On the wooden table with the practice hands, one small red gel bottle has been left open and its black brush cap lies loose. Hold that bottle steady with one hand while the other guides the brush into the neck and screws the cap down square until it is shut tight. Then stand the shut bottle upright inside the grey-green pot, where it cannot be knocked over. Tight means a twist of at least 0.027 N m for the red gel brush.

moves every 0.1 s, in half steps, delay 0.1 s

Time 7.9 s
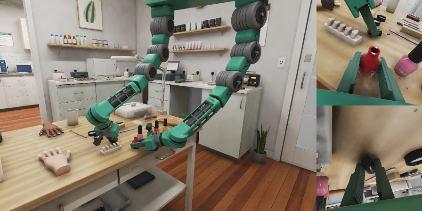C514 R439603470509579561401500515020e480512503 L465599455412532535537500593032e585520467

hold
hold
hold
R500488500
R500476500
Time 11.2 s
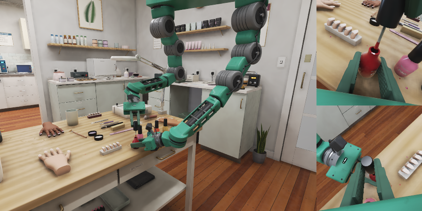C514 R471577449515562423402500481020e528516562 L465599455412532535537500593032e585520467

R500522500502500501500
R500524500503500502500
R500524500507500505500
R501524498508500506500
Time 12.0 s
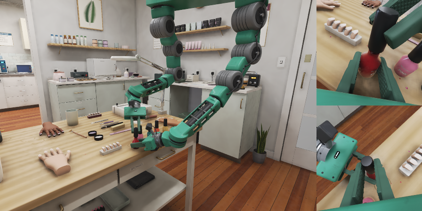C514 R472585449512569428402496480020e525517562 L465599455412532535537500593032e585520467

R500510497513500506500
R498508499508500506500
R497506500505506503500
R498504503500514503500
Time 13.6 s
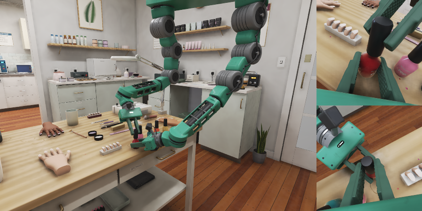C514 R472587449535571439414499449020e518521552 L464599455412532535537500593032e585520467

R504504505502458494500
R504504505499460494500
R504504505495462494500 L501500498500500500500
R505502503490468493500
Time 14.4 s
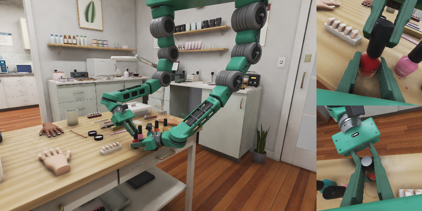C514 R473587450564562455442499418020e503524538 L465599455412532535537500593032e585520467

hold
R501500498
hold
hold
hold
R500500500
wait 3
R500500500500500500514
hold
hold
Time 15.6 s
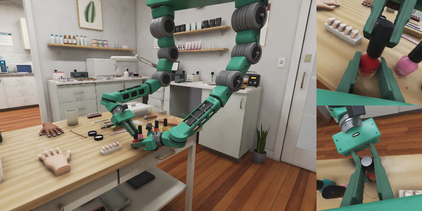C514 R473587450564562455443499418020e503524538 L465599455412532535537500593032e585520467

hold
hold
hold
hold
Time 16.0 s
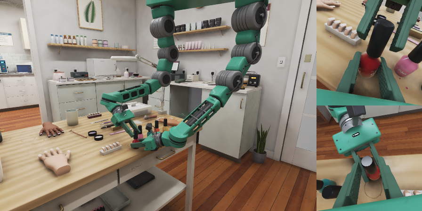C514 R473587450564562455443499418034e503524538 L465599455412532535537500593032e585520467

R500500500505498506500
R500504503513498516500
R499504504521484532500
R498504506527462548500
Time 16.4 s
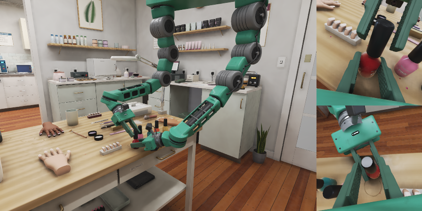C514 R473588451560569459444500417034e503524538 L465599455412532535537500593032e585520467

R494500505526436557500
R494500505519418560500
R493500507512410560500
R491500506503406558500
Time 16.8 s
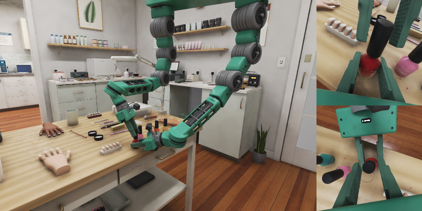C514 R472588452539592493486498401034e501523535 L464599455412532535537500593032e585520467

R492500504494406554500
R493498503487404550500
R494498501486400534500
R496496499490394518500
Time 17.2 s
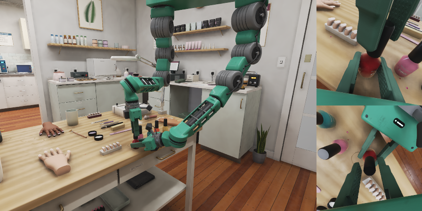C514 R471588452505600502548500412034e503524538 L465599455412532535537500593032e585520467

R496496499497392505500
R498496499498394499500
R500498500498412499500
R500498500500436500479
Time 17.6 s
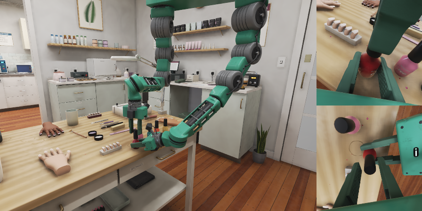C514 R470587452500600500594500465034e504524541 L465599455412532535537500593032e585520467

R499500502500464500500
hold
hold
hold
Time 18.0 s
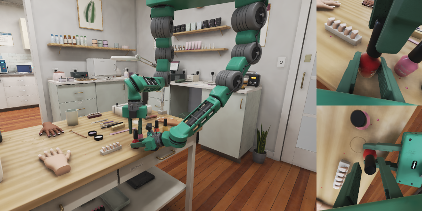C514 R470587452500600500599500487034e504525541 L465599455412532535537500593032e585520467

hold
hold
hold
hold
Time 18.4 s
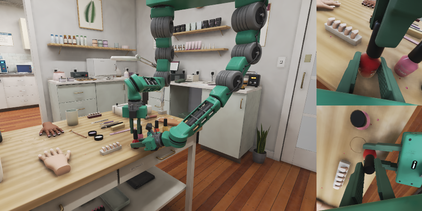C514 R470587452500600500599500487021e504525541 L465599455412532535537500593032e585520467

hold
hold
R500502500500506500500
R500506500500518500500
R500506500500532500500
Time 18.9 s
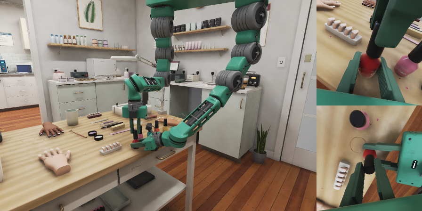C514 R470587452500600500599500484021e504525541 L465599455412532535537500593032e585520467

R500504500500544500500
R500504500500552500490
R500504500500556500500
R500504500500558500500
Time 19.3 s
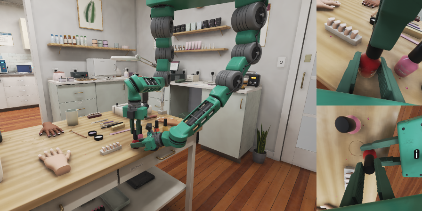C514 R470588452500600500590500456021e504524541 L465599455412532535537500593032e585520467

R500504500500558500500
R498502499500556500500
R498502499499556502500
R498502499499542502500
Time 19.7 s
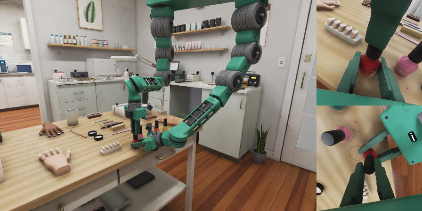C514 R470588452500600501567500426021e504524540 L465599455412532535537500593032e585520467

R499502502499522502500
hold
hold
R498502499500524500506
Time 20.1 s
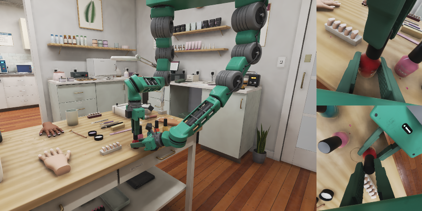C514 R471588452500600500555500417021e504524541 L464599455412532535537500593032e585520467

R498502499500550500500
R497502500499580502500
R499502502499604502500
R499502502499618502500
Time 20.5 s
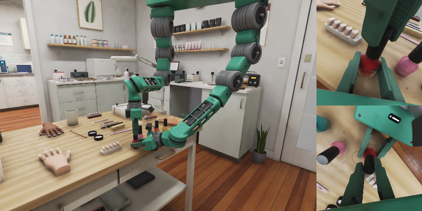C514 R470588452500600500520500402021e504523541 L464599455412533535537500593032e585520467

R499502502500622500500
R499502502500622500500e500500500
R499502502500622500500
R499502502502622501500
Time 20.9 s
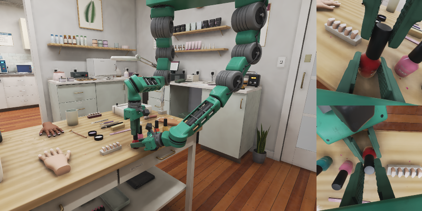C514 R470588452501600500443500418021e504523541 L464599455412533535537501593032e585520467

R499502502502622501500
R499502502500622500500
R499502502499622502500
R499502502500620503500
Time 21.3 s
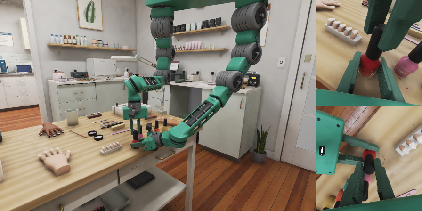C514 R470588452501600500401501486021e504522540 L464599455412532535537501593032e585520467

R499502502502622501500
R499502502500622500500e502500501
R499502502499622502500
R499502502500620503500
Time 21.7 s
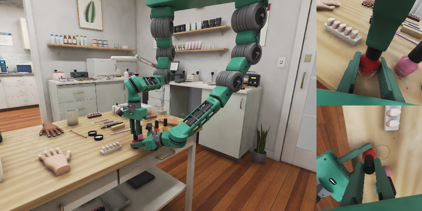C514 R470588452501600500422501563021e504521540 L464599455412532535537500593032e585520467

R499502502502622501500
R500502500500622500500
R502502501500620500500
R502502501502610501500
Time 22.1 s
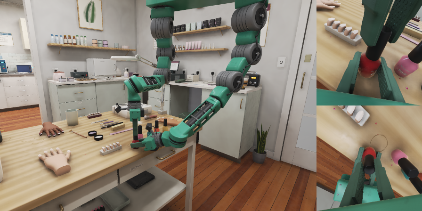C514 R470588452501600500493500600021e504520540 L465599455412532535537500593032e586520467

R500502500502596501500
R500502500500580500500
R500502500499566502504
R500500500499552502500
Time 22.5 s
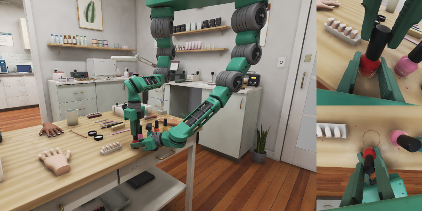C514 R470588452500600500552500586021e504519540 L465599455412532536538500593032e585520467

R500500500500542500500
R500500500500532500500
R500500500500524500500
R501500498500514500500
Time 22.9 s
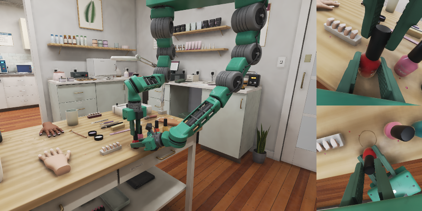C514 R470589453500600500572500570021e504518540 L465599455412532536538500592032e585520467

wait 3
R500500500
hold
hold
L500500500500498500523
hold
hold
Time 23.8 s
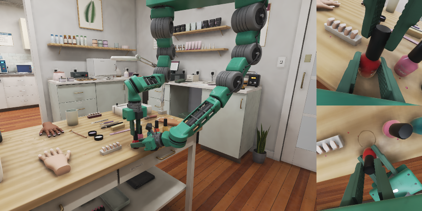C514 R470589452500600500574500567021e504518540 L465599455412532536538500593032e586520467

hold
hold
hold
hold
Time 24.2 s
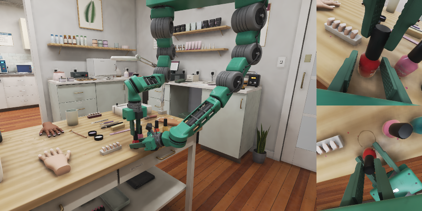C514 R470589452500600500575500566021e504518540 L465599455412532535537500593050e586520468

hold
R500498500e500508503 L508496496e500498500
R500492500 L521492491
R501480498 L547484482
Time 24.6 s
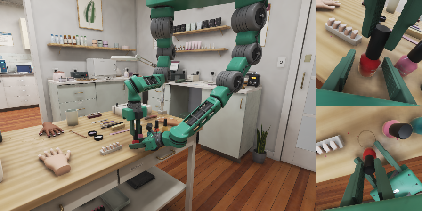C514 R470588453500600500575500566021e504518540 L465599454412532535537500593056e586520468

R500466500 L571476472500500497500
R500450500 L582464460497500490500
R500436500500500500500 L579456450492500480500
R488420499 L566446441488502472500
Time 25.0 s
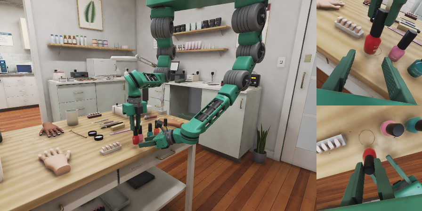C514 R470581453500600500575500566021e504518541 L479594448414536534537500593056e596519472

R469408503 L553438435485502465500
R439408506 L545434429485500465500
R411424508 L543434428484500464500
R392448512 L544446438486500468500
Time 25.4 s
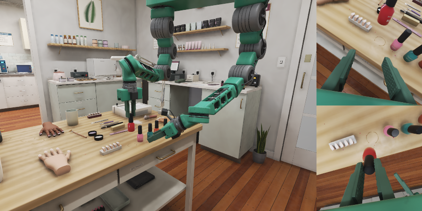C514 R463564453500600500575500566021e504515539 L490582436424557530537500593056e603513477

R379468512 L539460452490500476500
R383482513 L527480472496500485500
R393492513 L514492488
R414498511
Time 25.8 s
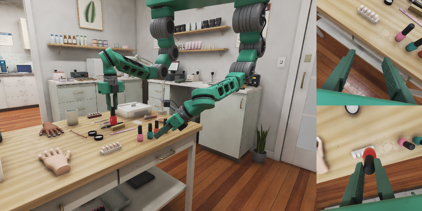C514 R440558455501600500575499566021e497513530 L497575428433569527537500593056e604509477

R439500506
R469500503
R487500501
hold
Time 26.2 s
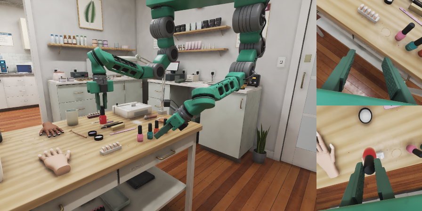C514 R430558457500600500575500566021e492512526 L497575428433569527537500593056e604509477

hold
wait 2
R501494498 L498494499
R500484500e498496499 L498486499e500492500
R500472500e498490499 L500474500e502486501
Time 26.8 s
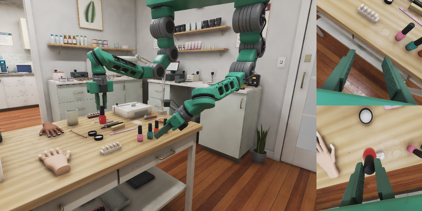C514 R430558457500600500575500566021e492512526 L497575428433569527537500593056e604509477

R500476500e498486499 L502476501e502484501
R500482500e500486500 L500482500e500484500
R500486500e500486500 L500488500e500486500
R498484499e500486500 L500486500e500486500
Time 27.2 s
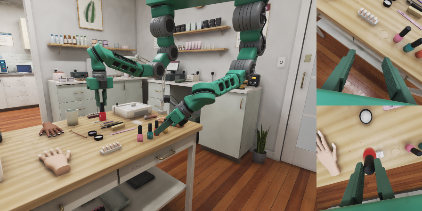C514 R430554457500600500575500566021e492510525 L497571428433569527537500593056e604506477

R498484499e500486500 L500484500e500486500
R500486500e500486500 L500486500e500486500
R500486500e500486503 L500488500e500486500
R500484500e500486500 L499486502e500486500
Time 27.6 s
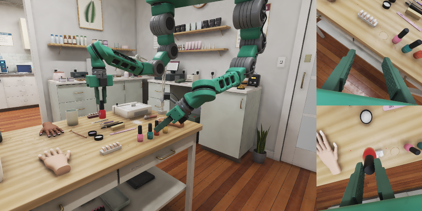C514 R430551457500600500575500566021e492507525 L497568427433569527537500593056e604503477

R500486500e500486500 L500486500e500486500
R500486500e500486500 L500486500e500486500
R500488500e500486500 L500488500e500486500
R500486500e500486500 L500488500e500486500
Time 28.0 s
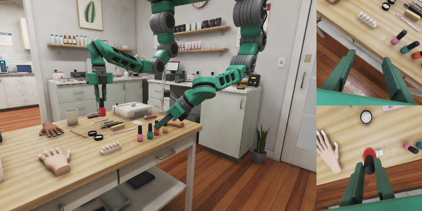C514 R430548457500600500575500566021e492504525 L497565428433569527537500593056e604501477

R500486500e500486500 L500486500e500486500
R500484500e500486500 L500486500e500486500
R500486500e500486500 L500486500e500486500
R500486500e500486500 L500486500e500486500
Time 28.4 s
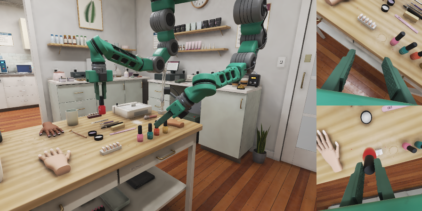C514 R430545457500600500575500566021e492501525 L497562428433569527537500593056e604498477

R500486500e500486500 L500484500e500486500
R500484500e500486500 L500484500e500486500
R500484500e500486500 L500486500e500486500
R500484500e500486500 L500486500e500486500
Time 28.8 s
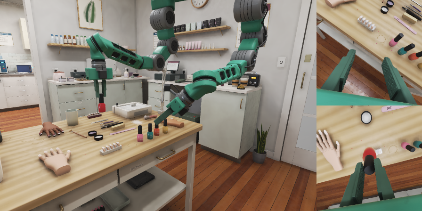C514 R430543457500600500575500566021e492499525 L497559428433569527537500593056e604495477

R498488499e500486500 L500488500e500488500
R498488499e500486500 L500486500e500488500
R500486500e500486500 L500486500e500486500
R500482500e500486500 L500484500e500486500
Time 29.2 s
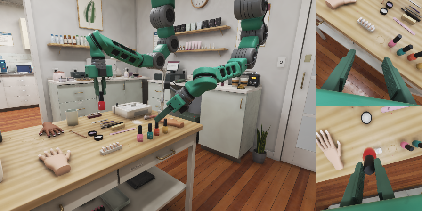C514 R430540457500600500575500566021e492496525 L497557428433569527537500593056e604493477

R500486500e500488500 L500488500e500486500
R500486500e500488500 L500488500e500488500
R500488500e500488500 L500490500e500488497
R500486500e500486500 L500486500e500488500
